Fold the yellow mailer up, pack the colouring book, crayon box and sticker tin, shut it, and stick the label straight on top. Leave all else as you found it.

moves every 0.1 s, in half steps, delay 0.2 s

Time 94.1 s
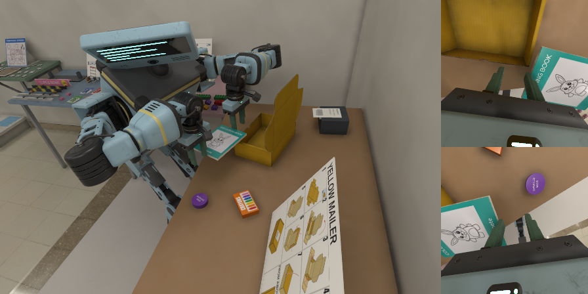C538 R464648424499600499438498422043e409598373 L502648472501600501438501422043e541605536

B499502510
B499502508
B499501506
B500501505
hold
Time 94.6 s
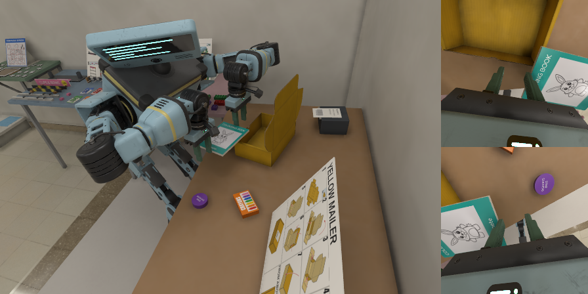C538 R468648428499600499441498419043e415598374 L504648478501600501441501419043e540605543

B500501502
B499503510
B497506527
B495510543
B494512551
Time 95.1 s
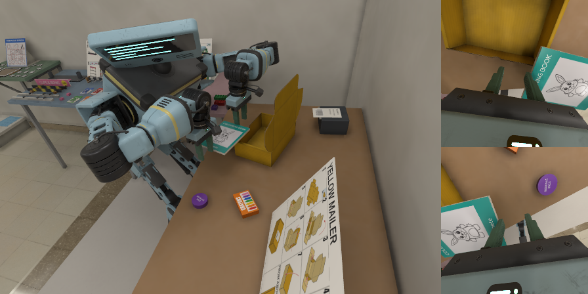C538 R470648430499600499443498418043e418598375 L504648480501600501443502418043e540605547

R504498510 B495512549
B497508536
B499504517
hold
hold
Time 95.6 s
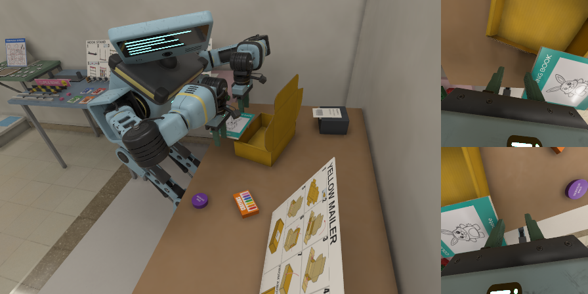C538 R483648449499600498457498410043e442598385 L510648504500600501457501410043e533605575

hold
hold
hold
R535504518503506497500 L542504497497506503500
R568508531503512497500 L589508498497512503500
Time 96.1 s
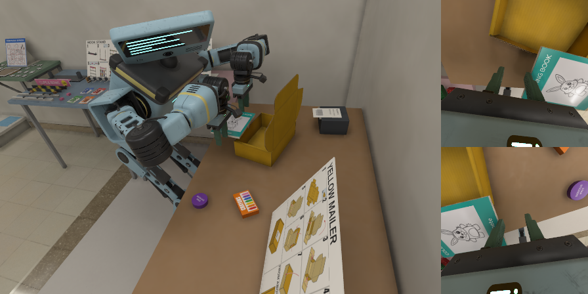C538 R484648449499600499457498410043e442598386 L510648504501600501457501410043e533605575

R586510538503514497500 L607512503496516501500
R586510535503514497500 L606514501496516501500
R582520523504512496500 L596522491497514500500e500510503
R576530511504510496500 L582530483497510500500
R550520507 L548520483
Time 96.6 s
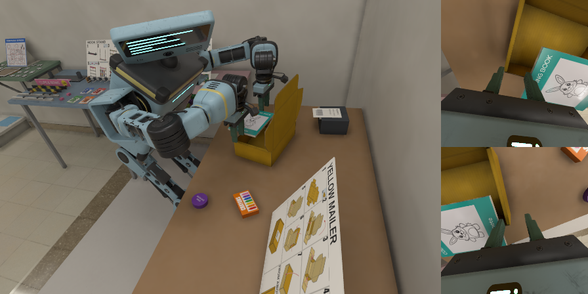C538 R501651454498600498447498415043e453599394 L534651506500600502447501415043e533609581

R521506507
L494498492
hold
hold
R517510500 L507512484496502501500
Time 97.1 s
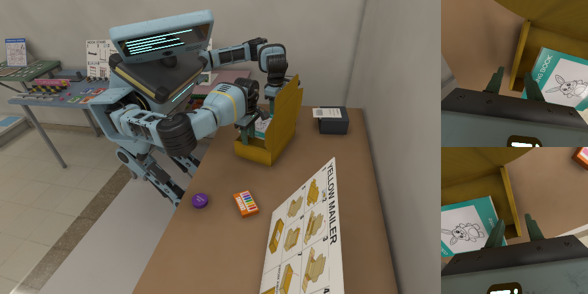C538 R509655454499600499444498417043e458602398 L543655505500600502445502417043e533610579

R525526494 L517528477
R521550496 L513550479
R511568503e503534497 L501568484
R507576507e504534501 L496576490e500536500
R504572510 L493574493e499530501
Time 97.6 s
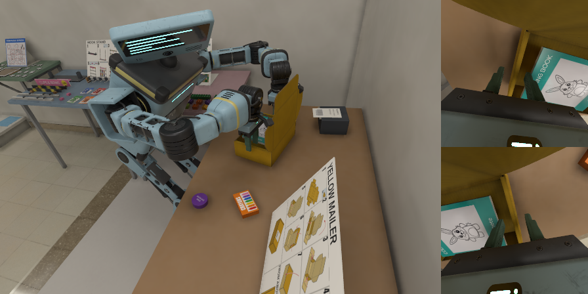C538 R512663452499600499444498417044e459605398 L547663502500600502444502417043e534613577

R504548510 L493550493
R503528508 L492530492
R504512507 L493512490
R504506507 L494506492
R503500503 L499502499
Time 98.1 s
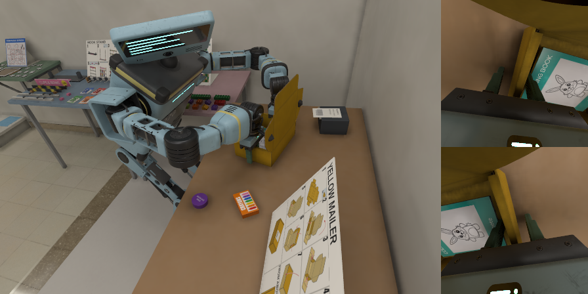C538 R512678452499600499444498417044e459613398 L547678502501600502444502417043e533620577

R499498499 L501500504
R496496496 L504498507
R494496492 L506496508
hold
hold
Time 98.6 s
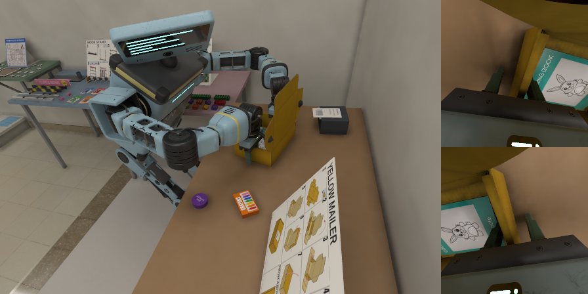C538 R511678451500600500444500417045e458613397 L548678503500600500444500417045e533621578

R500500500
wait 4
R499500499
hold
hold
hold
R501458499 L500458500
R501416499 L500416500
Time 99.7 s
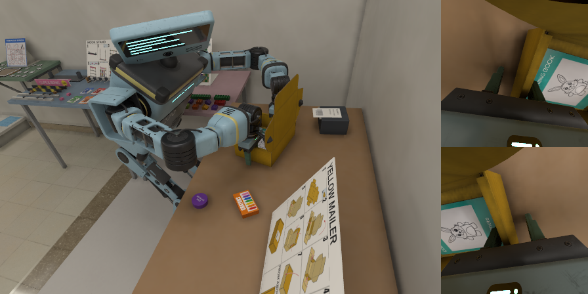C538 R511678450500600500444500417045e457613396 L548678504500600500444500417045e533621579

R500398500e494444500 L500398500
R492406494500502500540e489446497 L500406506500500500460e500452500
R459432462500516500540e456462465 L503432531500500500460e500470503
R425462425500530500540e419482434 L504458561501500501461e490482552
R415478401501538501500e398494427 L504474575e485486569
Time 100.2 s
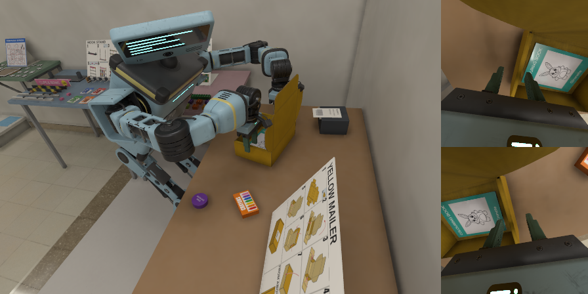C538 R510658449500600500444500417055e456603396 L548658504500600500444500417039e533612579

R428482391501542501500e395500435 L506472576
R457492381499542501500e407508449 L506474576500500500500
R489502373499542501500e429512466 L504476569
R522516376501540501500e463512483 L503486542
R545532384500538500500
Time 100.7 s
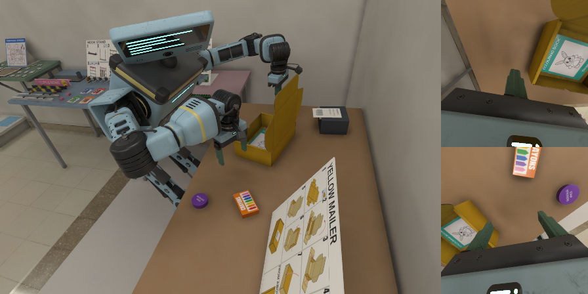C538 R493651423501600500419501441095e431601379 L549649523500600500444500417000e529609596

R544566408499528501500
R532590436499516501500
R518566467499506499500
R507524490499502499500
hold
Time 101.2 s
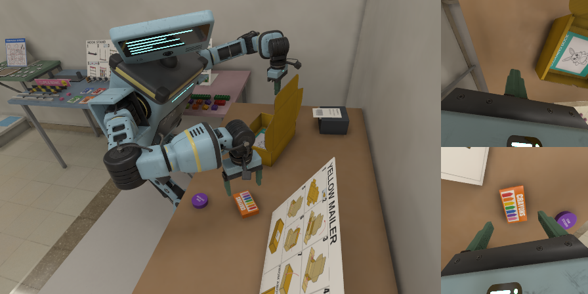C538 R501664396499600501406500467095e427608376 L549647528500600500444500417000e527608600

hold
hold
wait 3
L501500499
hold
hold
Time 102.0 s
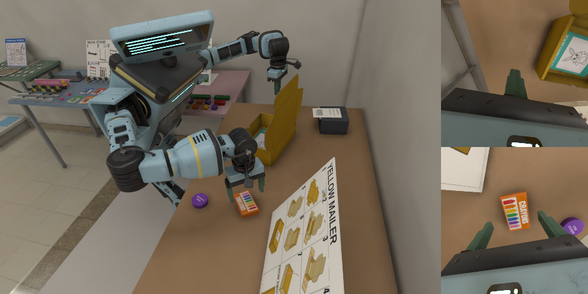C538 R501667395500600500405500468095e427609376 L549647528500600500444500417000e527608600

hold
R494526500500504500500
R490550499500506500490e490514496
R492552497500504500500
R499538499500502500478
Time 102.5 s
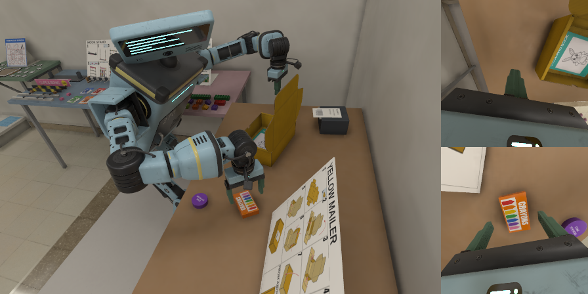C538 R501671395500600500405500470095e427610376 L549647528500600500444500417000e527608600

R500526500
R500514500
hold
R500500500
R500500500499500499470
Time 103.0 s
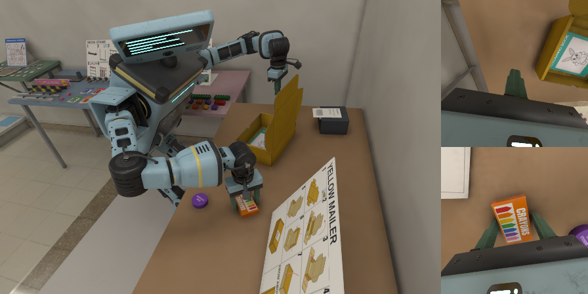C538 R500678395500600500404500471070e427614376 L549647528500600500444500417000e527608600

hold
R500500500500500500500
hold
hold
hold
R500488500
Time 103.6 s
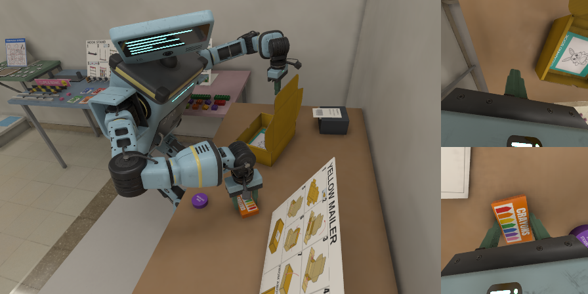C538 R500678395500600500404500471057e427614376 L549647528500600500444500417000e527608600

R500468500
R501424501
R499388507500498500500e499452501
R496386538500492500500e506448506
R492408574501484501500e514456511
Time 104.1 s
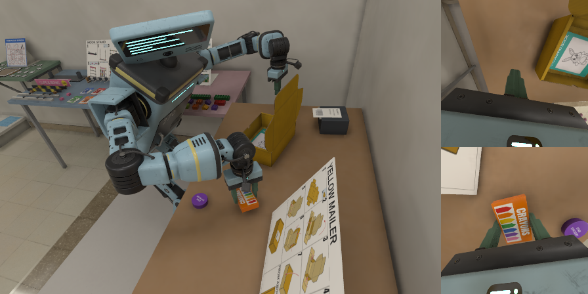C538 R500663395501600500404501471057e426608376 L549647528500600500444500417000e527608600

R492444605500476500500
R490480626499470501500
R499496634500468503500
R511498633501468501500e575488544
R528502630503470500500e585488556
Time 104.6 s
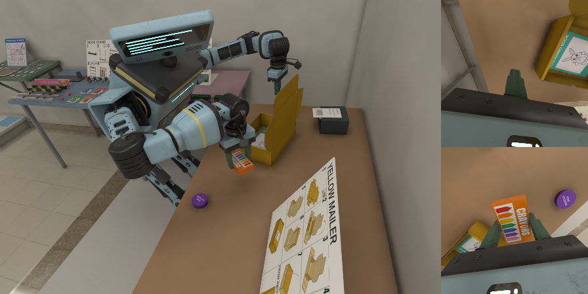C538 R498650420500600499412500452057e432601379 L549647528500600500444500417000e527608600

R544502626501472499500e593492571
R562504619501476499500e593496582
R574508613500476500500e589500592
R579510607500476500500e584508600
R584506606501478499500e572506606
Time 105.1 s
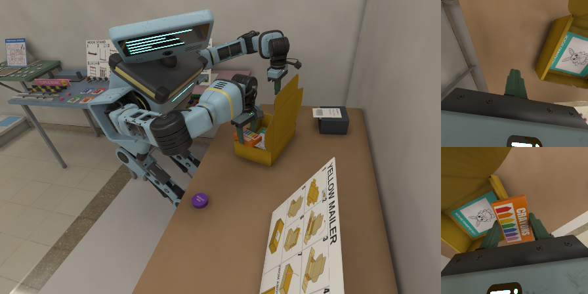C538 R510651454500600500428500431057e455598396 L549647528500600500444500417000e527608600

R582508605501478499500e565508616
R576508596500478497500e554508616
R548506559500486497500
R517502520
hold
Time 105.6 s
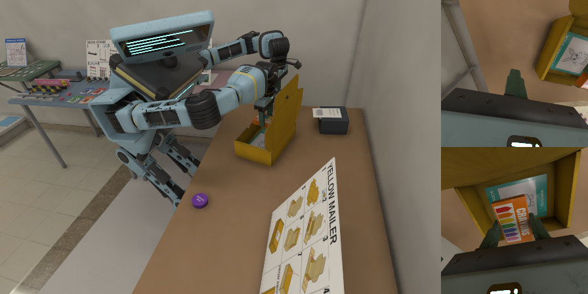C538 R531653482499600500444500417057e475601427 L550647528500600500444500417000e527608600

hold
hold
hold
R504536496
R507574496
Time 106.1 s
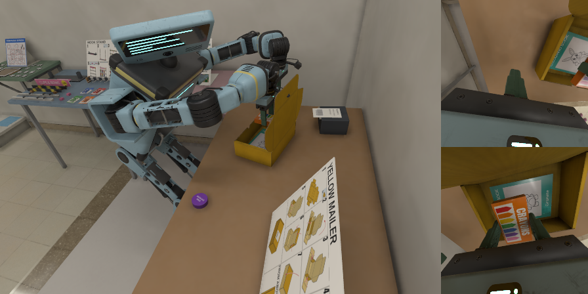C538 R532653483500600500444500417057e476601430 L549647528500600500444500417000e527608600

R506592497
R503584500
R499558501e503524503
R499530501
R500512500
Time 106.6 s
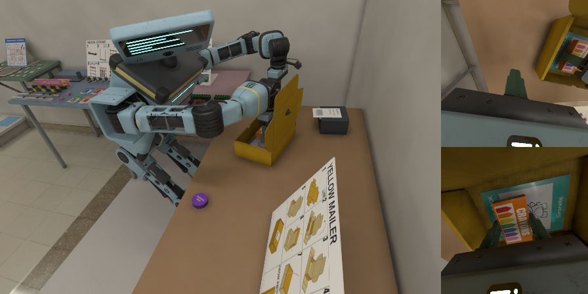C538 R533673482500600500444500417057e477611430 L549647528500600500444500417000e527608600

R500506500500500500519
R501502499
hold
hold
hold
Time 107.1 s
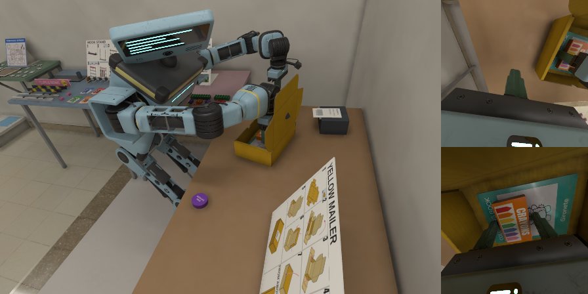C538 R533675482500600500444500417076e477612430 L549647528500600500444500417000e527608600

hold
R500462500
R499424501
R499408501
R493418493500500500519
R465450456500498500500e477464446
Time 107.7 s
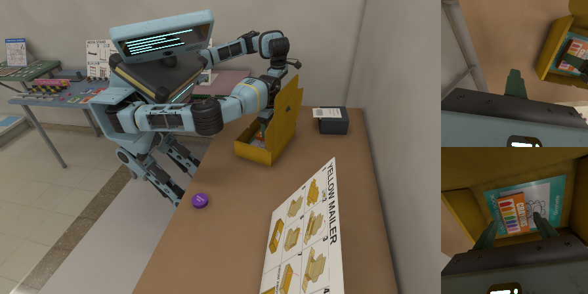C538 R532665482500600500444500417076e477609430 L549647528500600500444500417000e527608600

R431482419499496501500
R415498401500496500500
R412500398501494501500
R414500400500494503500e424498395
R412500401500494503500e416498403
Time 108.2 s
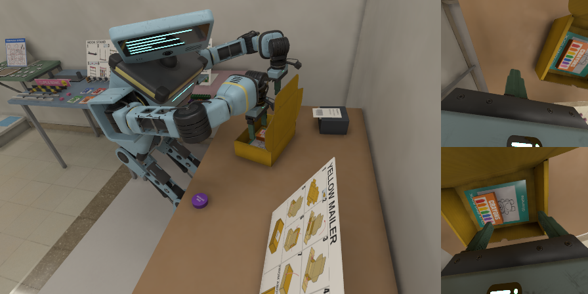C538 R518655465501600500446501416095e468602412 L549647528500600500444500417000e527608600

R412500401499494501500e407504410
R414500400499494501500e400506420
R414500400e390506427
R412500401500496503500e380506434
R412500401500494503500
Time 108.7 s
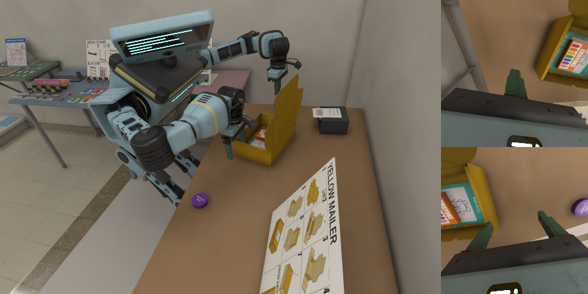C538 R494655438501600500451500413095e444602386 L549647528500600500444500417000e527608600

R412500398500494500500
R412504398500494500500
R416516405500494503500e373520480
R433550422500496503500
R452578443499496501500
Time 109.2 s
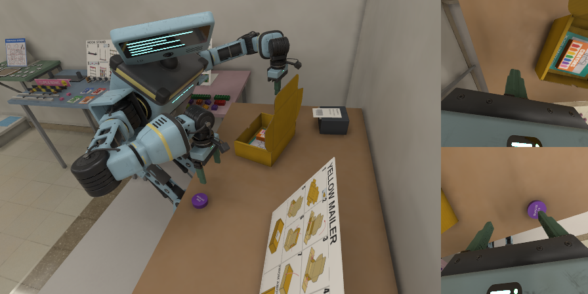C538 R470655411501600500456501410095e409606372 L549647528500600500444500417000e528609600

R473558470
R492520492
hold
hold
R494526503
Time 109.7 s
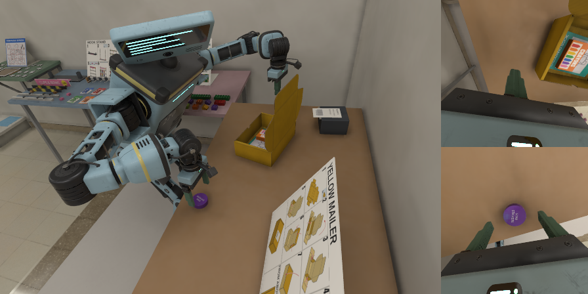C538 R462667401500600500458500409095e391612371 L549647528500600500444500417000e527608600

R490550507500500500490
R492550506
R497540500500500500482
R500526500
R501512501
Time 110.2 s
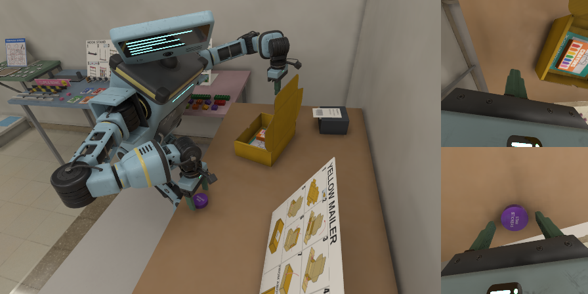C538 R460676402500600500458500409078e391614371 L549647528500600500444500417000e527608600

hold
hold
R499500499500500500470
hold
R500500500
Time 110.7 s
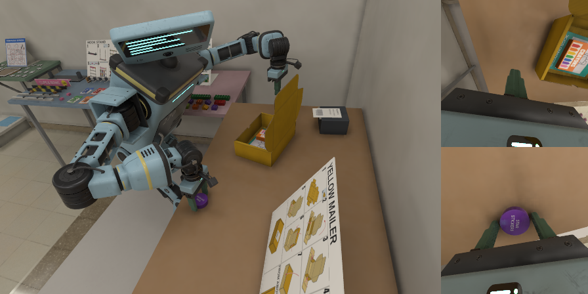C538 R460678402500600500458500409063e391616371 L549647528500600500444500417000e527608600

hold
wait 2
R500488500
R503470503
R517434517e520472497
R533402535
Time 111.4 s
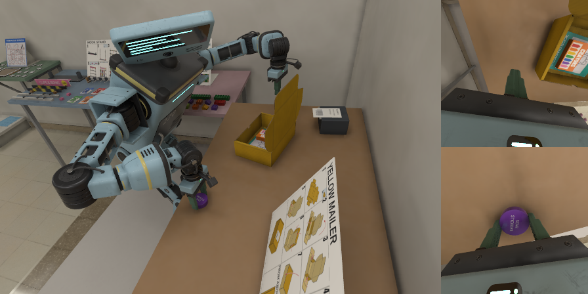C538 R460678402500600500458500409056e391615371 L549647528500600500444500417000e527608600

R550398552500502500500
R562416565
R575448578500504500500
R585478588500508500500
R591496593500508500500e626476541
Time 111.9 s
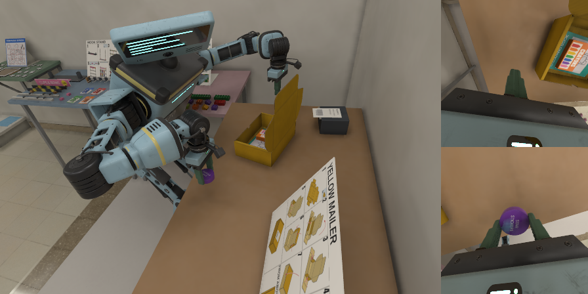C538 R470655413500600500457500410056e406606371 L549647528500600500444500417000e528608600

R589502595500508500500
R589502595501508499500
R589502595501508499500
R591502593501508499500e600494578
R591502593500508497500e591492585
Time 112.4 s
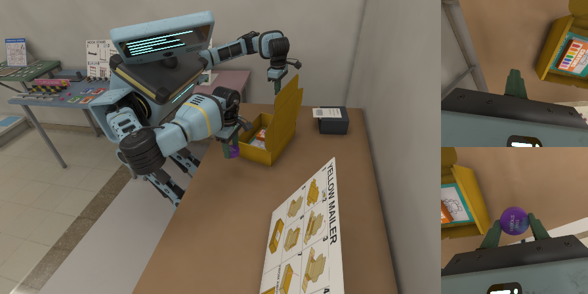C538 R494653438499600500450499413056e441601384 L549647528500600500444500417000e528608600

R591502593500506497500e584496592
R585504585501506499500e574502593
R555500552
R518502516500502497500
hold
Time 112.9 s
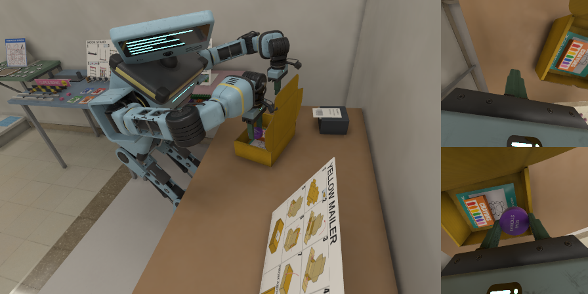C538 R519653463499600500445500417056e465600408 L549647528500600500444500417000e527608600

hold
hold
hold
hold
R501500499
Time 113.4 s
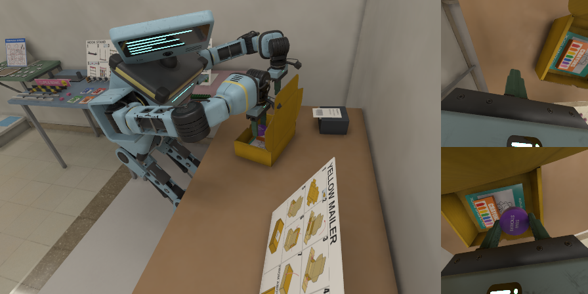C538 R521653465500600500444500417056e467600411 L549647528500600500444500417000e527608600

hold
hold
hold
R500538500
R500578500
R499592499
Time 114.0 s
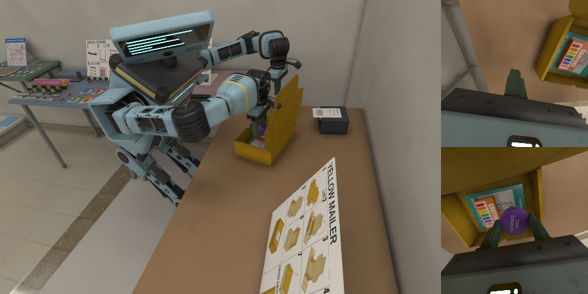C538 R521654465501600500444501417056e467602411 L549647528500600500444500417000e527608600

R500584500500498500500 L500500500
R500558500e501528499
R500530500e501508501
R500512500
R500506500500500500520
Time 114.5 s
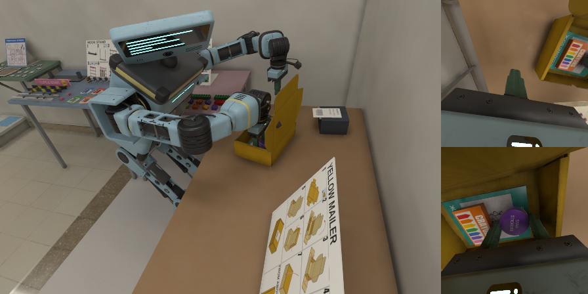C538 R521674465500600500444500417056e468611410 L549647528500600500444500417000e527608600

hold
hold
hold
hold
hold
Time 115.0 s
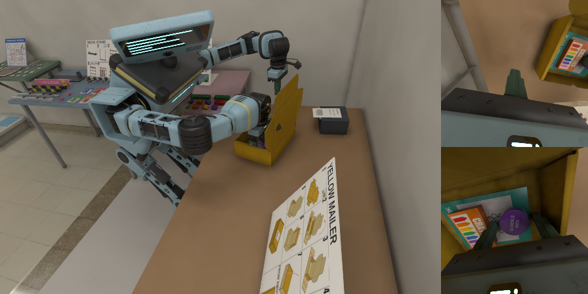C538 R521675465500600500444500417076e468612410 L549647528500600500444500417000e527608600

hold
R500462500 L510450473487488513500
R500424500 L520398443473476527500
R500408500 L523378432468474533500
R496416493501500499460e489454492 L524380431468472533500
R474432460513500493460e455468441 L525380429468472533500
R452446424524500484460 L523386421468472533500
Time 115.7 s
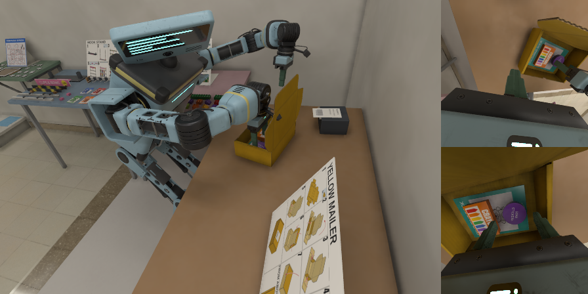C538 R521662465500600500444500417076e468605410 L553630519485597483458478412000e530604593

R440454404530500482460 L515408397475472528500e504464419
R443454404531500480463 L508436378483474525500e503466398
R459452411535500479500 L504460368487478524500e496474388
R477450415541500476500 L503478373492480523500
R503444424547500470500 L500488418496488513500
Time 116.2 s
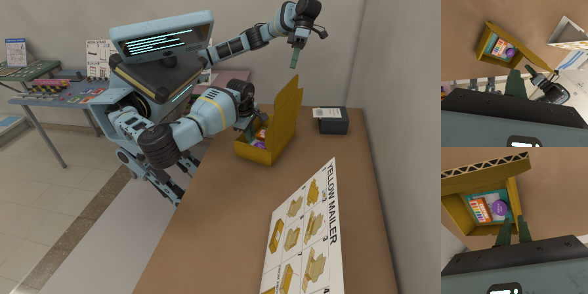C538 R508645444516596524447529420001e437605381 L558602491467581452494447415000e531593564

R517448435547500470500 L500498469
R516466462528500480500
R507488487510500493500
hold
hold
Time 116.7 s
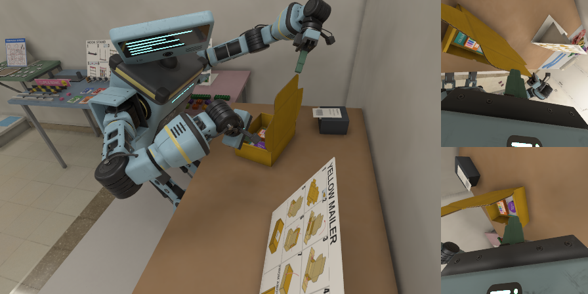C538 R509634428535577553457564436000e420613374 L558599476464577447504445417000e530592554

hold
hold
hold
R499500501
hold
hold
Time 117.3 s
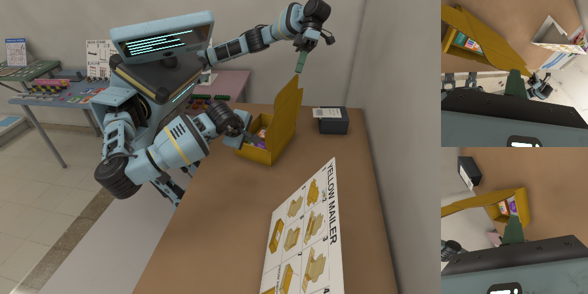C538 R509633428536577554458564436000e420613374 L558599476464577447504445417000e530592555

hold
L500502500
L497506500
L497510500
L497512500
L497510500
